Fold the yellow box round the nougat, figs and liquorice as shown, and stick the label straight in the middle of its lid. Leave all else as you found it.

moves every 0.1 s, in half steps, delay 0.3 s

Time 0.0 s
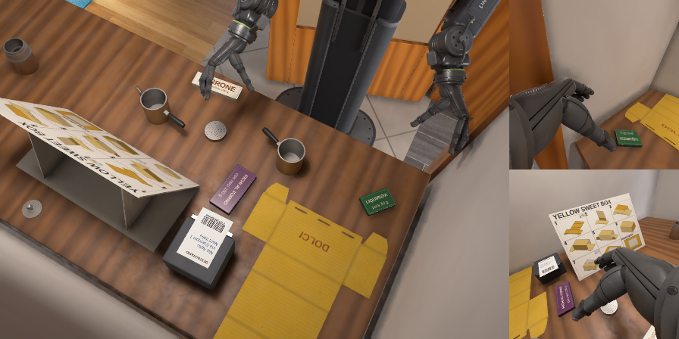C565 R490697387518564426402503479081t513490603i518589604m503590605r489590602l476588586e497665499 L603702363452567443434514574080t513510603i518411604m503411605r489410602l476412586e648648461

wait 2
Ri501500500r500491501l500498501
Rm501500500r500464495l502480506
Ri502500500m502500500r502447472l505455497
Rr502459456l506450473
Rr502482464l503470461
Rl502491470
Rr500500496l500500487
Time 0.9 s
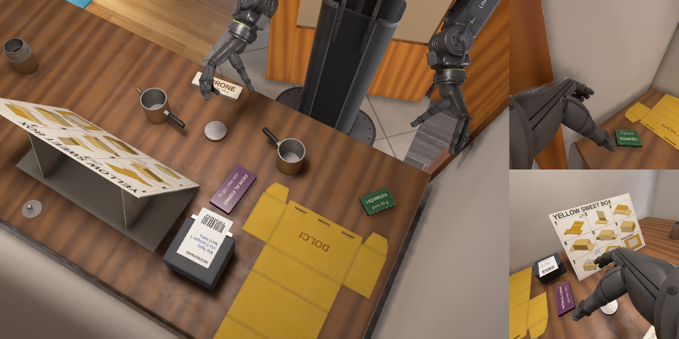C565 R490697387518564426402503479081t513490603i519589604m505590605r490541585l480551588e497665499 L603702363452567443434514574080t513510603i518411604m503411605r489410602l476412586e648648461

Rr500501496
R510498494501494502500 L487492498496506493500
R527496484502484503500r500500498 L468482493490514480500
R540494474505474504500 L452474489485522472500
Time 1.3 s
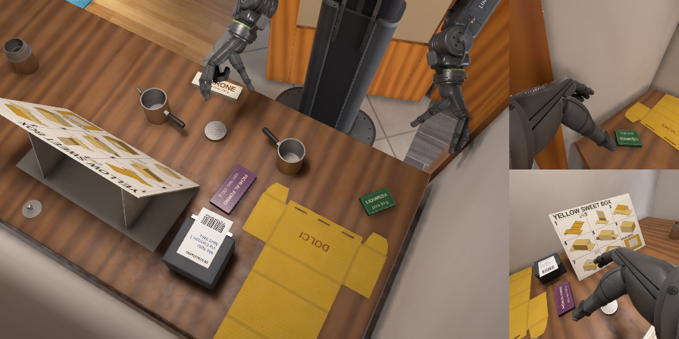C565 R490697387518564426402503479081t513489603i520589604m505590605r491533558l482532551e497665499 L603702363452567443434514574080t513510603i518411604m503411605r489410602l476412586e648648461

R547492470505470504500 L443470487482526466500
R549492468505468504500 L442468486481528465500
R550492467505468504500e461502465 L441468487481528465500e503520470
R551492469506466506500 L442468488484528465500e504522465
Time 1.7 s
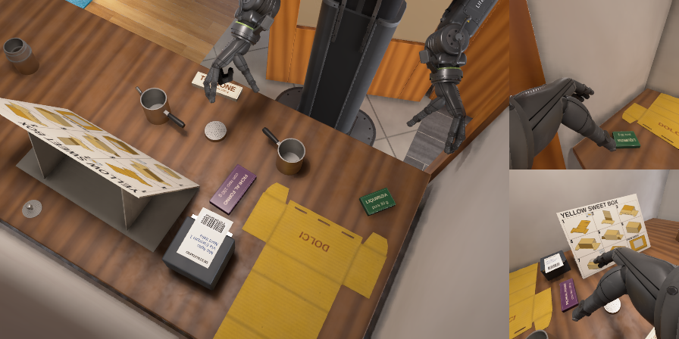C565 R495696384524566429405502469081t513489603i520589604m505590605r492534556l482532551e494665496 L597699361455569443443526578080t513510603i518411604m503411605r489410602l476412586e648651459

R551492469506466506500 L442468488484526465500e504522465
R550492467506466506500 L442468488482528466500
R550492467507468503500 L442466488481528465500
R549492468507468503500 L442468488481528465500
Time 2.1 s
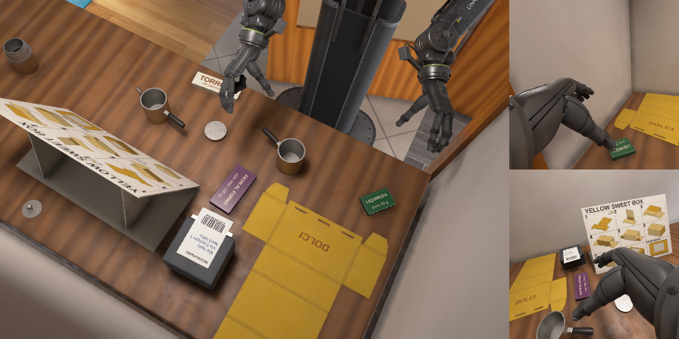C565 R504695379535569437412500452081t513489603i520589604m505590605r492534556l482532551e488666489 L587693359461572443464545582080t513510603i518411604m503411605r489410602l476412586e648654454

R550492470505468504500 L442468488481528465500
R551492469505468504500 L442468488482528466500
R551492469505468504500 L442468488482528466500
R553490468506466506500 L442468488482528466500
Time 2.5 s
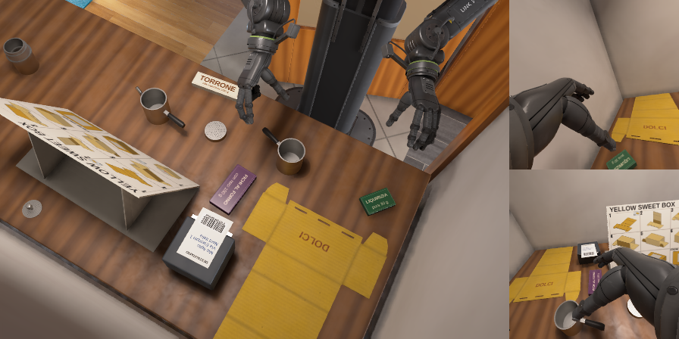C565 R514694373544572447423500436081t513489603i520589604m505590605r492534556l482532551e484667481 L577688357467574441488559580080t513510603i518411604m503411605r489410602l476412586e647659447

R550490467506466506500 L443468490481528465500
R540492474505474504500e479496445 L455474492485522472500
L475484497
hold
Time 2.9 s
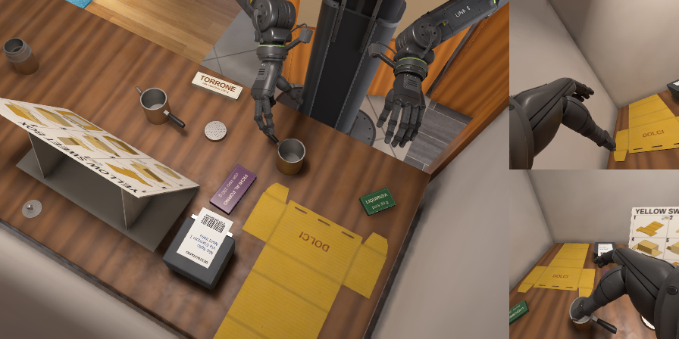C565 R523693368550575458437499423081t513489603i520589604m505590605r492534556l482532551e481668471 L567682355473574438514567573080t513510603i518411604m503411605r489410602l476412586e646663438

R504498502
hold
hold
hold
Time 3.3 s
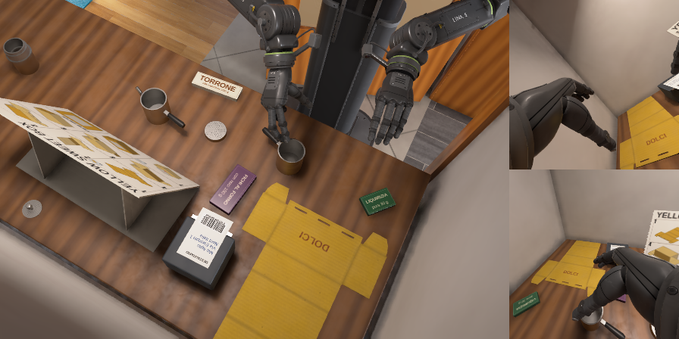C565 R527692365553577464444500417081t513489603i520589604m505590605r492534556l482532551e479667466 L563680354476573436526568568080t513510603i518411604m503411605r489410602l476412586e646664435

L500500500
R500504500 L500504500e503504493
R501516502e498516501 L501516502e503516493
R501534502e498534501 L501534502e502534496
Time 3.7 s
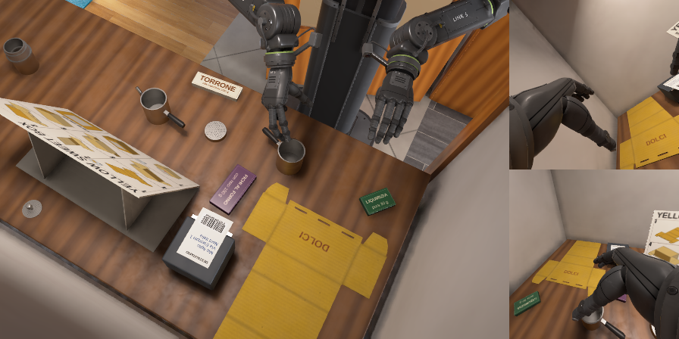C565 R527692366553577464444500417081t513489603i520589604m505590605r492534556l482532551e479667466 L563680354476573436526568568080t513510603i518411604m503411605r489410602l476412586e646664435

R501552502e501548502 L501552502e500548500
R500564500e502554503 L500564500e498554504
R500558500e501554502 L500560500e499552503
R499552503e501552502 L501554502e500552500
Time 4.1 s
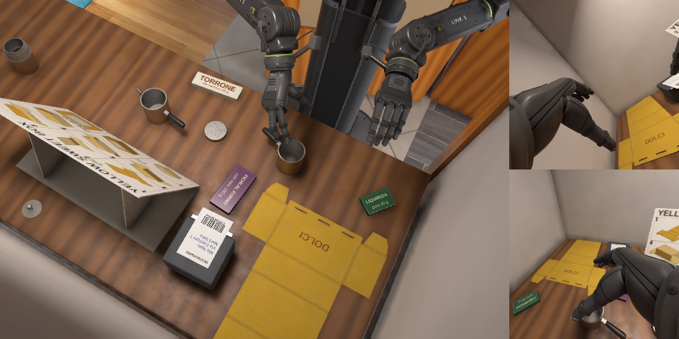C565 R527696366553577464444500417081t513489603i520589604m505590605r492534556l482532551e479672466 L563684354476573436526568568080t513510603i518411604m503411605r489410602l476412586e646669434

R499550503e499552503 L501550502e500552500
R501550502e498552501 L501550502e500552500
R501542502e496550498 L501542502e501552497
R500526500e496538498 L501526502e502540496
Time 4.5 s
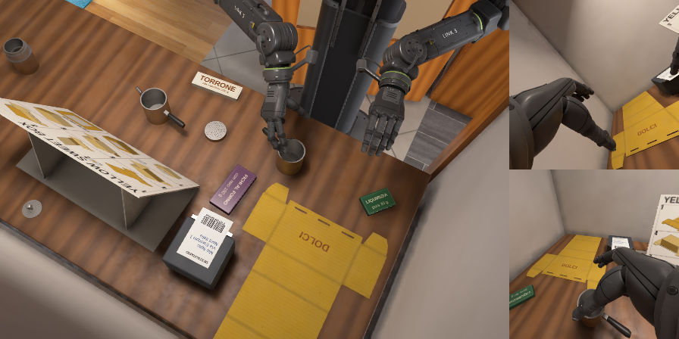C565 R527706366553577464444500417081t513489603i520589604m505590605r492534556l482532551e480681467 L563694354476573436526568568080t513510603i518411604m503411605r489410602l476412586e646678434

hold
hold
R501500502
hold
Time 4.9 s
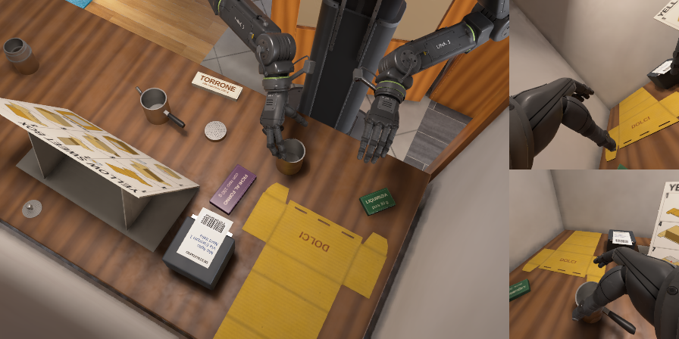C565 R527713366553577464444500417081t513489603i520589604m505590605r492534556l482532551e479688466 L563701354476573436526568568080t513510603i518411604m503411605r489410602l476412586e646685434

hold
hold
R501524502
R504546502
R504560502500498500500
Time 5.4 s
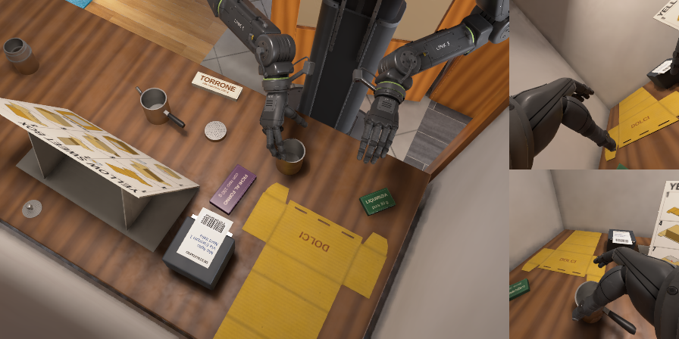C565 R527713366553577464444500417081t513489603i520589604m505590605r492534556l482532551e479688466 L563701354475573436526568568080t513510603i518411604m503411605r489410602l476412586e646685434

R502560503
R501558502
R501550502
R501534502
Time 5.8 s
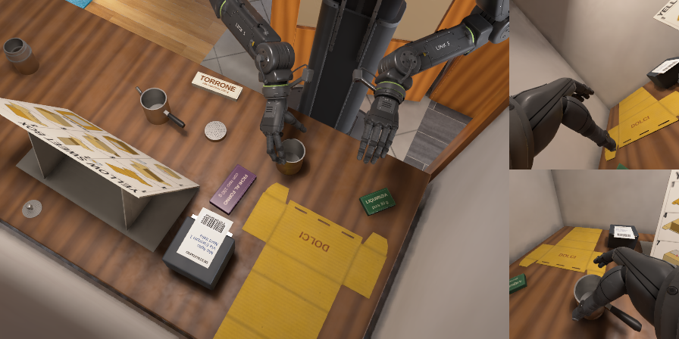C565 R527722366553577464444500417081t513489603i520589604m505590605r492534556l482532551e481689468 L563701354476573436526568568080t513510603i518411604m503411605r489410602l476412586e646685434

hold
hold
hold
hold
